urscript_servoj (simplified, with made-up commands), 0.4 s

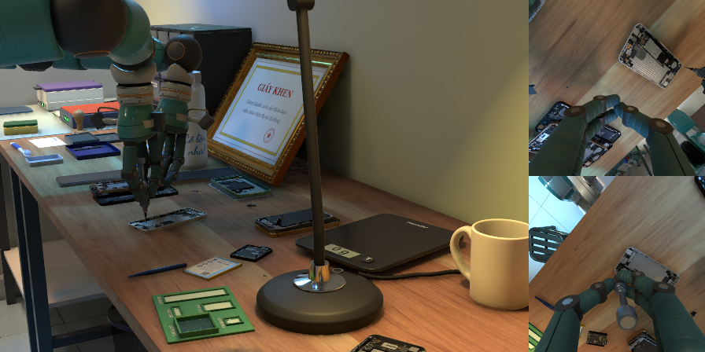R joints 113 57 -86 103 94 -79 21, 503 -115 74, 0 0 -100, 66 75 0, 4, tips 0 -10 145, 12 9 146, -12 12 146. L joints 108 27 -70 47 -81 95 -95, 581 20 57, -28 -12 -95, -70 -65 29, 0, tips 0 4 144, 12 -4 146, -12 -5 146. Torso joints 382. Base. Camera 172 -1256 391, 43 87 -25, 90 -45 -2
right: servoj([1.9779, 0.9957, -1.4986, 1.7915, 1.6443, -1.3739, 0.3727])
right: rq_move(247)
right: set_thumb([0.000, -0.010, 0.145])
right: set_index([0.012, 0.009, 0.146])
right: set_middle([-0.012, 0.012, 0.146])
left: servoj([1.8806, 0.4674, -1.2219, 0.8138, -1.4072, 1.6558, -1.6550])
left: rq_move(255)
left: set_thumb([0.000, 0.004, 0.144])
left: set_index([0.012, -0.004, 0.146])
left: set_middle([-0.012, -0.005, 0.146])
set_torso([0.382])
set_base([0.000, 0.000, 0.0000])

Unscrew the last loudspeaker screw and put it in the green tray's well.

right: servoj([1.9950, 0.9929, -1.5221, 1.7855, 1.6531, -1.3544, 1.0299])
right: rq_move(255)
right: set_thumb([0.000, 0.004, 0.138])
right: set_index([0.012, 0.002, 0.143])
right: set_middle([-0.012, -0.004, 0.139])
left: set_thumb([0.000, 0.003, 0.144])
left: set_index([0.012, -0.003, 0.146])
left: set_middle([-0.012, -0.004, 0.145])
